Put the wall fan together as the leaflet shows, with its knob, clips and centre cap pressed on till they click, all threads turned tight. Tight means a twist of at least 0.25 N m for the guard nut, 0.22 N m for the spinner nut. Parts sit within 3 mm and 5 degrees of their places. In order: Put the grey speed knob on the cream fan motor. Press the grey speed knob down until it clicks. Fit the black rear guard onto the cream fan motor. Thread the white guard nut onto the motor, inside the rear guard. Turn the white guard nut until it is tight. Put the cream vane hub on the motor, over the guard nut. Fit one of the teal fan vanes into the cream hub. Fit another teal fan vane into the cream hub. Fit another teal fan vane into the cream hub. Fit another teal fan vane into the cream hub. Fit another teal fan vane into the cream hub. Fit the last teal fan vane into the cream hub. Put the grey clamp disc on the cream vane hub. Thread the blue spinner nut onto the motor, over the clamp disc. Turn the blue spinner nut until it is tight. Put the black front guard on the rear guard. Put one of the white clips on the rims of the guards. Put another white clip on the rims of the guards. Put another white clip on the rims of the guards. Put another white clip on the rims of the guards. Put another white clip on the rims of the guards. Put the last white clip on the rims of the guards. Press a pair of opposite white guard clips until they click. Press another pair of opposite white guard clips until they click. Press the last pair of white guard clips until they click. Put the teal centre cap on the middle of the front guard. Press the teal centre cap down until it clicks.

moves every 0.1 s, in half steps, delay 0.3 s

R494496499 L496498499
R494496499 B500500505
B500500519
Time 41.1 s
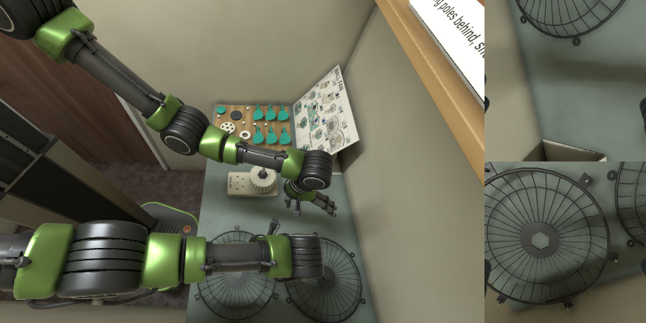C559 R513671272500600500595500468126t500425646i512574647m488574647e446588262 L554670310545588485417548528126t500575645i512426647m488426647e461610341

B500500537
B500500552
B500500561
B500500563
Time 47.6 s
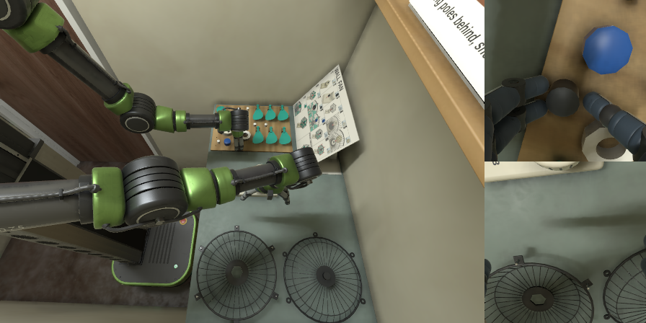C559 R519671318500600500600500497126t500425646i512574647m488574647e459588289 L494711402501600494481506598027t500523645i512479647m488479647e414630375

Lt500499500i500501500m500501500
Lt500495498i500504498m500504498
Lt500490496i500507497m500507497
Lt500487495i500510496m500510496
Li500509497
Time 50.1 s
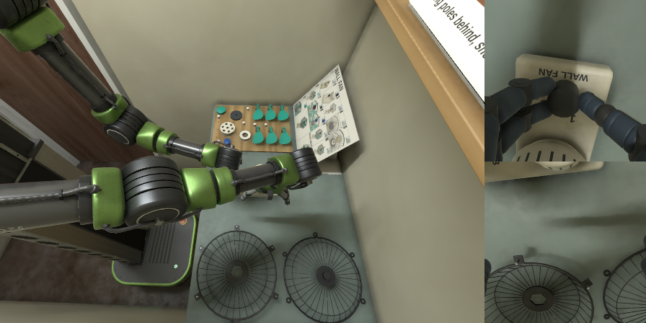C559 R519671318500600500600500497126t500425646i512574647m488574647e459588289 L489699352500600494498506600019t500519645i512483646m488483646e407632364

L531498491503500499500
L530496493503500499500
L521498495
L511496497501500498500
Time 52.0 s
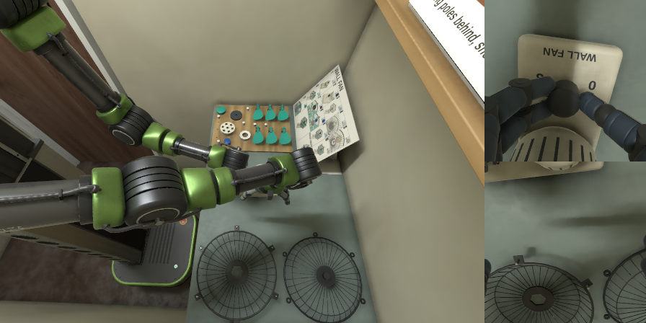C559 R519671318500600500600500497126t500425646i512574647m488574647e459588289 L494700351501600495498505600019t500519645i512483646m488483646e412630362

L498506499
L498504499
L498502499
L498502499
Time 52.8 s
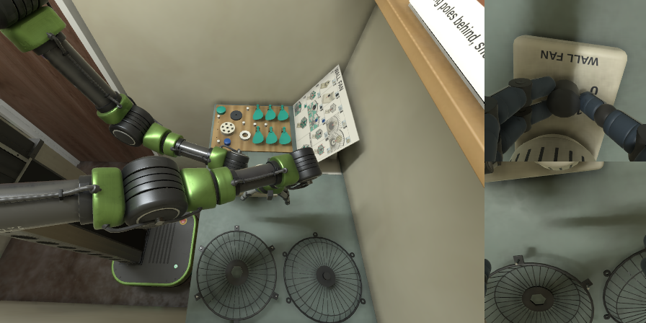C559 R519671318500600500600500497126t500425646i512574647m488574647e459588289 L494703351501600495498505600019t500519645i512483646m488483646e413630362

L497508501
L497508501
L498506499
L498504499
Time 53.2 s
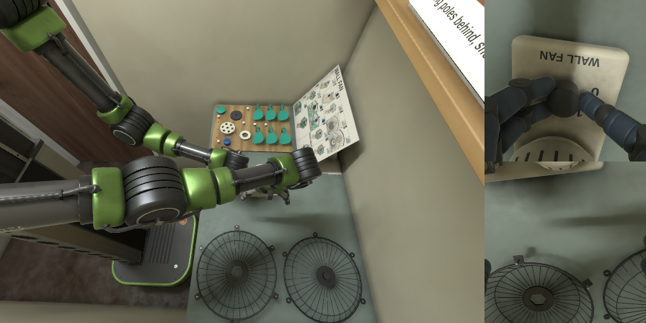C559 R519671318500600500600500497126t500425646i512574647m488574647e459588289 L494704351501600495498505600019t500519645i512483646m488483646e413630362

hold
hold
hold
Lt500492498i500506498m500507498
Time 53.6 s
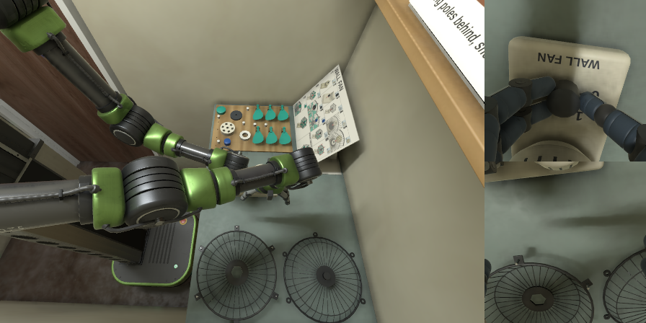C559 R519671318500600500600500497126t500425646i512574647m488574647e459588289 L494706351501600495498505600019t500519644i512483646m488483646e413630362

Lt500498499i500502499m500502499
Lt500501500i500499500m500499500
Lt500502500i500498500m500498500
Lt500503500i500497500m500497500
Lt500503500i500497500m500497500
hold
Li500497500m500497500
L498494499i500497500
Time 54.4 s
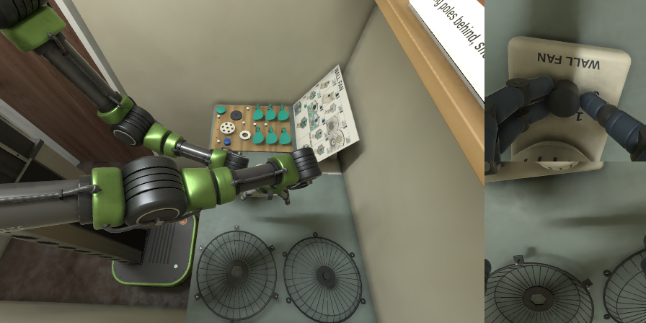C559 R519671318500600500600500497126t500425646i512574647m488574647e459588289 L494706351501600495498505600025t500522645i512480646m488480646e413630362

L498476499t500501500m500498500
L498460495
L498456479
L496468464
L498488461
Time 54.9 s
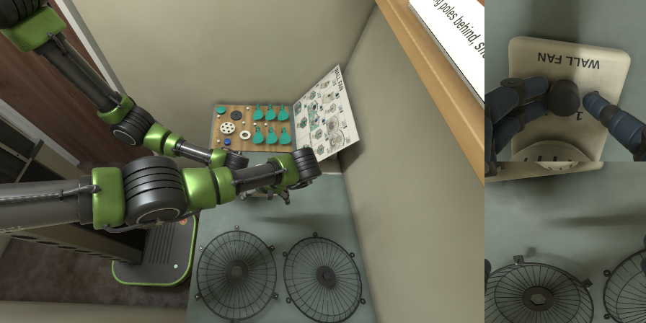C559 R519671318500600500600500497126t500425646i512574647m488574647e459588289 L494704351501600495498505600030t500524645i512477646m488477646e413630362

L500504466
L499516479
L498522490
L497524496
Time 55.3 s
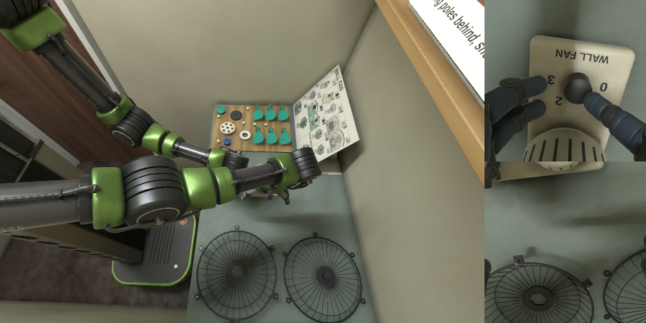C559 R519671318500600500600500497126t500425646i512574647m488574647e459588289 L494700346501600495498505600031t500525645i512476646m488476646e413630360

L496526498500500500500t500501501
hold
Lt500502502
Lt500502503
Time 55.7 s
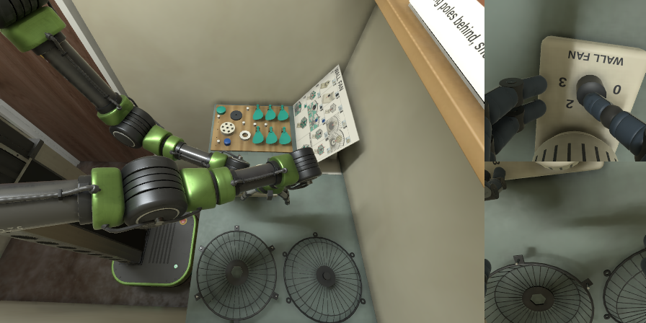C559 R518670318500600500600500497126t500425646i512574647m488574647e459587289 L494701345501600496498504600031t500524644i512476646m488476646e415629359

L496522498
Lt500503503
Lt500504503
L496506498493502496500t500501501i500501500m500501500
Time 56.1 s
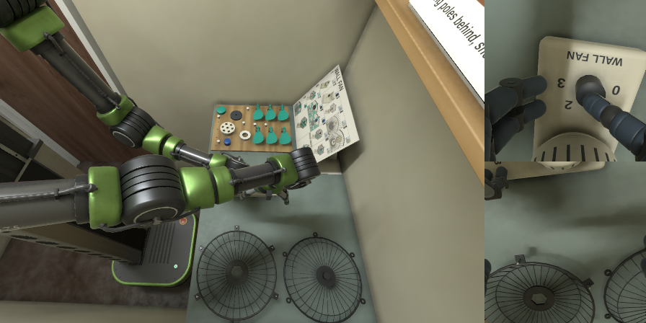C559 R518670318500600500600500497126t500425646i512574647m488574647e459587289 L495702345501600498498502600030t500524644i512476646m488476646e415629359

L495478497492500489500t500497500i500504499m500504499
L490458488490484484500t500492498i500508498m500508498
L484444474489458481500t500490497i500508498m500508498
L476448459487434482500t500503501i500497501m500497501
L472470450484420483500
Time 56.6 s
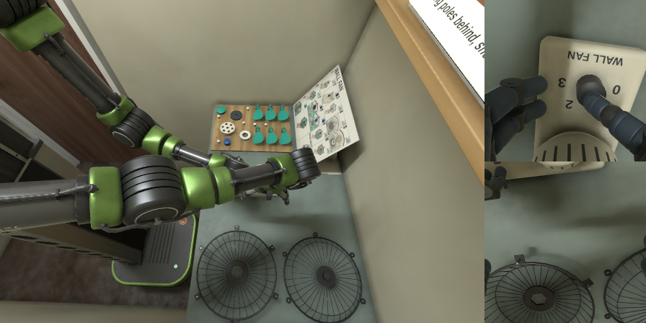C559 R519671318500600500600500497126t500425646i512574647m488574647e459587289 L495701345504600496498504600027t500523645i512478646m488479646e412630360

L472486445476414481500
L472498445468412475500
L471500447464412477500
L471502447463412485500
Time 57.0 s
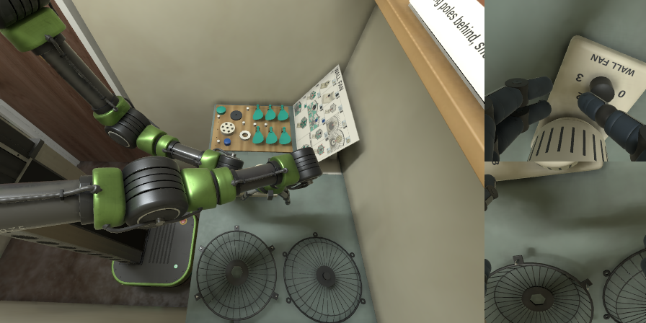C559 R519670318500600500600500497126t500425646i512574647m488574647e459588289 L492693338517598492465513593027t500522645i512478646m488479646e409631360

L474500446463414497500
L475500444465414507500
L475500444464416513500
L475502444464416517500
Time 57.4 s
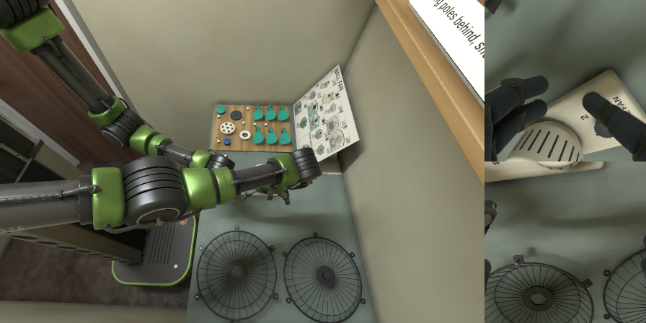C559 R519671318500600500600500497126t500425646i512574647m488574647e459588289 L488694329534593487429534562029t500524645i512477646m488477646e403633362

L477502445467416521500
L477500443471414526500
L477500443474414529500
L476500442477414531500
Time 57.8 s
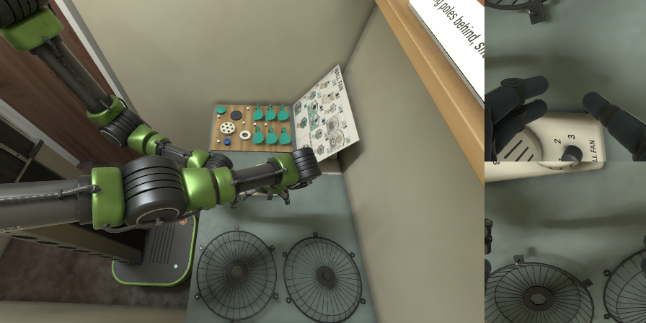C559 R519671318500600500600500497126t500425646i512574647m488574647e459588289 L484694320535593485408537516029t500524645i512477646m488477646e403633363

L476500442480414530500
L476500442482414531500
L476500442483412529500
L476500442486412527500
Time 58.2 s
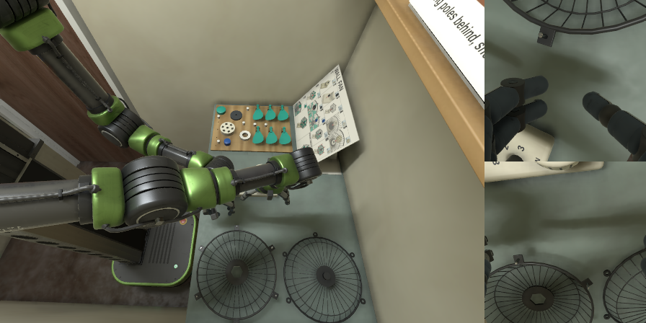C559 R519671318500600500600500497126t500425646i512574647m488574647e459588289 L481694311527595487408521466029t500524645i512477646m488477646e404632362

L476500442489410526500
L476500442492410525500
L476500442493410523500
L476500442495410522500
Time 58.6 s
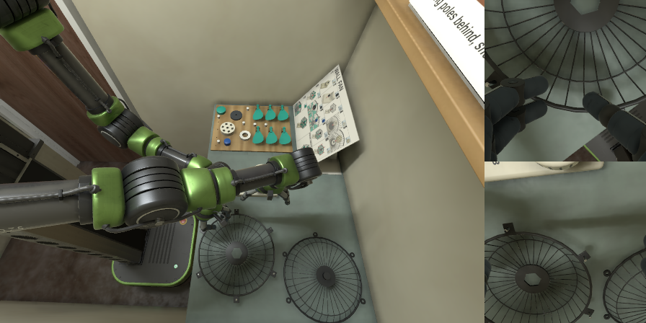C559 R519671318500600500600500497126t500425646i512574647m488574647e459588289 L477694302518598490433504426029t500524645i512477646m488477646e403633361

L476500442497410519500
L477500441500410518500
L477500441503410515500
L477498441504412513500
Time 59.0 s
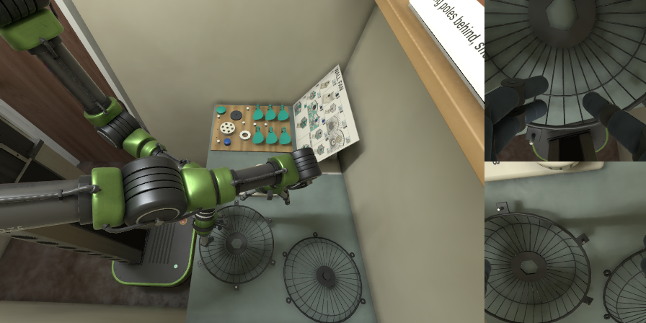C559 R519671318500600500600500497126t500425646i512574647m488574647e459588289 L473695293508599494477496403029t500524645i512477646m488477646e400633361

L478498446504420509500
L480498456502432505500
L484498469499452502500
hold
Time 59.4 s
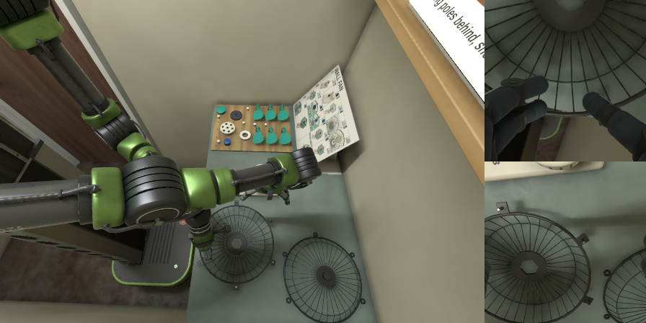C559 R519671318500600500600500497126t500425646i512574647m488574647e459588289 L470695284501600499527499404029t500524645i512477646m488477646e399633358

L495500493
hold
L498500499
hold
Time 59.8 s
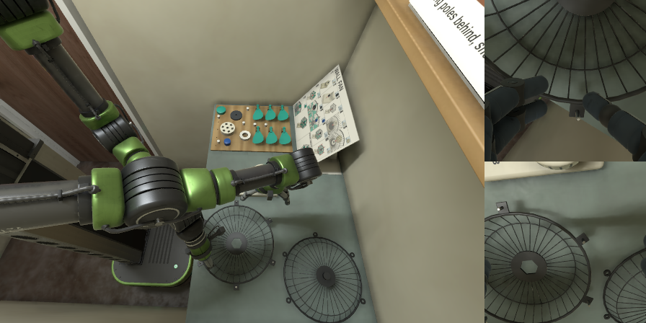C559 R519671318500600500600500497126t500425646i512574647m488574647e459588289 L468695279500600499550499414029t500524645i512477646m488477646e399633357

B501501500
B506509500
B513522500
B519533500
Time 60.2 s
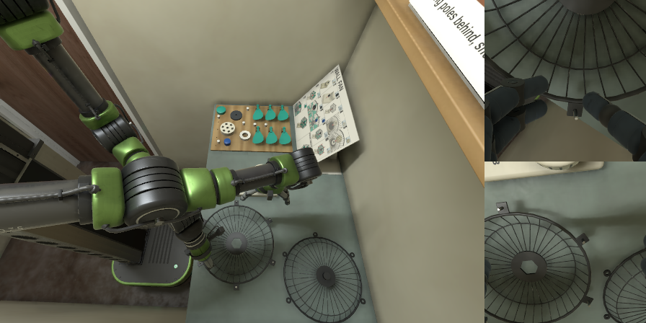C559 R519671318500600500600500497126t500425646i512574647m488574647e459588289 L468695279500600499551499414029t500524645i512477646m488477646e399633357

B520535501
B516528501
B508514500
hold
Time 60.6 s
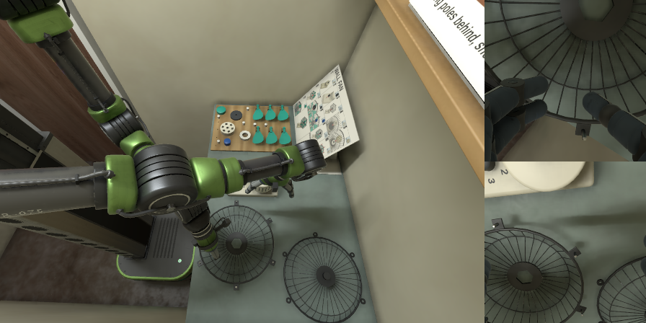C559 R526670329500600500600500497126t500425646i512574647m488574647e467587301 L476695291500600499551499414029t500524645i512477646m488477646e406633368

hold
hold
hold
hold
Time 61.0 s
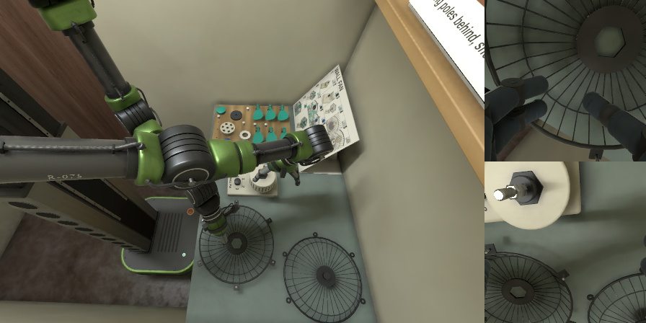C559 R529671333500600500600500497126t500425646i512574647m488574647e468589303 L477695294500600499551499414029t500524645i512477646m488477646e408633372

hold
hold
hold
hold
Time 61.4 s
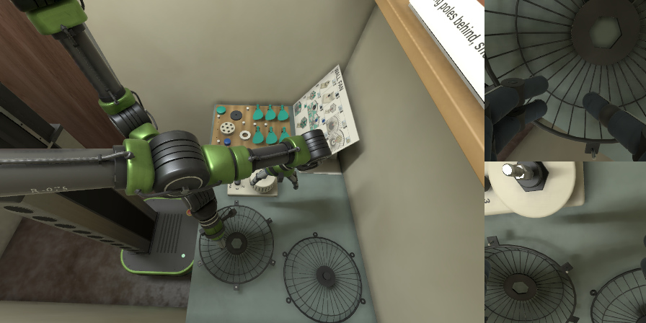C559 R528671333500600500600500497126t500425646i512574647m488574647e469587304 L478695294500600499551499414029t500524645i512477646m488477646e408633372

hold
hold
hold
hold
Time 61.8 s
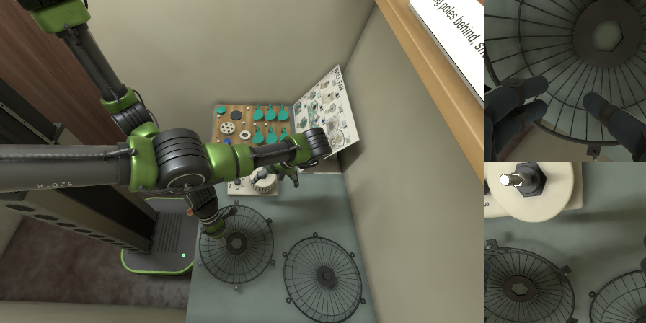C559 R528670333500600500600500497126t500425646i512574647m488574647e468588304 L477695294500600499551499414029t500524645i512477646m488477646e408633372

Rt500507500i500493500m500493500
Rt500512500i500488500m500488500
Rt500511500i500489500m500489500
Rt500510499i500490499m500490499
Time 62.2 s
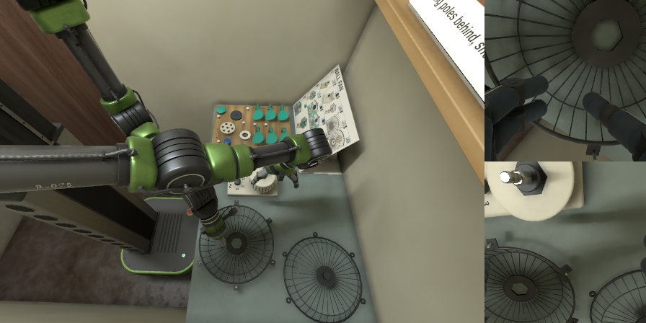C559 R528671333500600500600500497126t500427646i512572647m488572647e469587304 L478695294500600499551499414029t500524645i512477646m488477646e408633372

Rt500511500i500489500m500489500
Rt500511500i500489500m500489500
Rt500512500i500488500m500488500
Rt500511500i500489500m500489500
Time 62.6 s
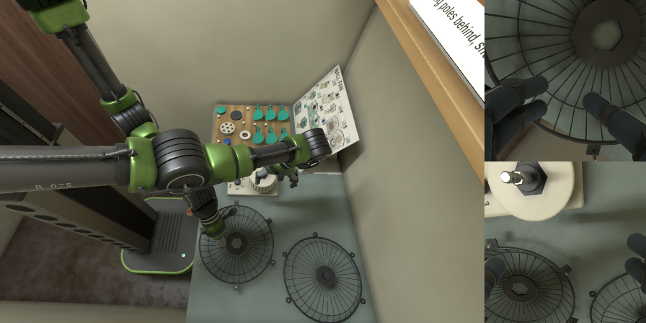C559 R528671333500600500600500497097t500442646i512556647m488556647e468588304 L477695294500600499551499414029t500524645i512477646m488477646e408633372

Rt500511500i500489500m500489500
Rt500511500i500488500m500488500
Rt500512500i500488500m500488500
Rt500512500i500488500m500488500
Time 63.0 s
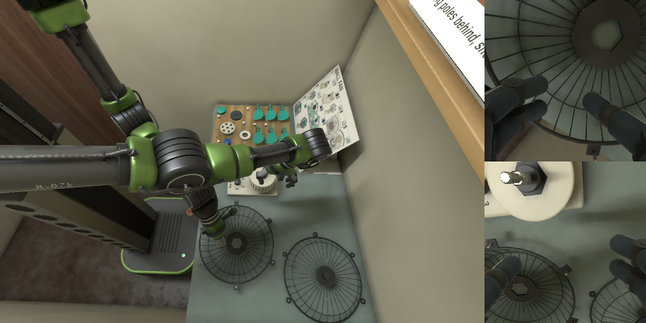C559 R528671333500600500600500497070t500456646i512543647m488543647e469588304 L477695294500600499551499414029t500524645i512477646m488477646e408633372

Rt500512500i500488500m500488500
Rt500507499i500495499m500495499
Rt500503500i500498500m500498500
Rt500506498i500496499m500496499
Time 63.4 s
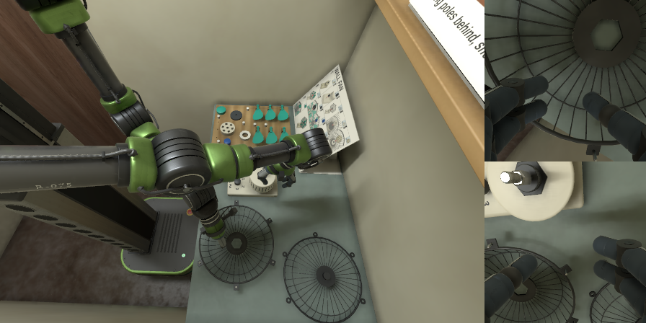C559 R528671333500600500600500497041t500471646i512528647m488528647e469588304 L477695294500600499551499414029t500524645i512477646m488477646e408633372

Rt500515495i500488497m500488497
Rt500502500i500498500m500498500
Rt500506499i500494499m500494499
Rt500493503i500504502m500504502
